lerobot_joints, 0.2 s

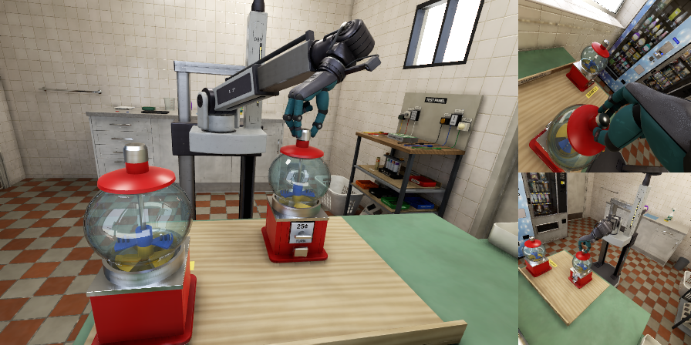R joints -26 105 206 -38 -111 93, 679 188 313, 0 0 -100, 19 -98 0, 26, tips 15 28 122, 24 68 123, 6 69 123, -8 28 65, -17 31 56. Torso joints 655. Base. Camera 1234 -17 401, -93 17 -32, 16 98 6
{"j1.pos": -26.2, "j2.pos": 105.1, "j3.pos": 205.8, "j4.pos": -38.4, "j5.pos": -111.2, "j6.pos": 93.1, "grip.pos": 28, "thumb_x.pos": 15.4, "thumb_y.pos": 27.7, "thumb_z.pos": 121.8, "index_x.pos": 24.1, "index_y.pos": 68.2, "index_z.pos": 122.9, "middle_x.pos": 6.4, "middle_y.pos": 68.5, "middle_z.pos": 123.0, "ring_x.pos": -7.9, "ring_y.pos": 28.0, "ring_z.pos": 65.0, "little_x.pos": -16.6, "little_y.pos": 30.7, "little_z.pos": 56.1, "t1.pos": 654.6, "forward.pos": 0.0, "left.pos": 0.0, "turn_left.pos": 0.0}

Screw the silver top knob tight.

{"j1.pos": -26.2, "j2.pos": 105.6, "j3.pos": 188.0, "j4.pos": -37.9, "j5.pos": -105.9, "j6.pos": 85.4, "grip.pos": 27, "thumb_x.pos": 15.4, "thumb_y.pos": 27.5, "thumb_z.pos": 121.7, "index_x.pos": 23.9, "index_y.pos": 68.1, "index_z.pos": 122.8, "middle_x.pos": 6.4, "middle_y.pos": 68.5, "middle_z.pos": 122.9, "ring_x.pos": -7.9, "ring_y.pos": 28.0, "ring_z.pos": 64.0, "little_x.pos": -16.2, "little_y.pos": 30.6, "little_z.pos": 56.8, "t1.pos": 654.6, "forward.pos": 0.0, "left.pos": 0.0, "turn_left.pos": 0.0}
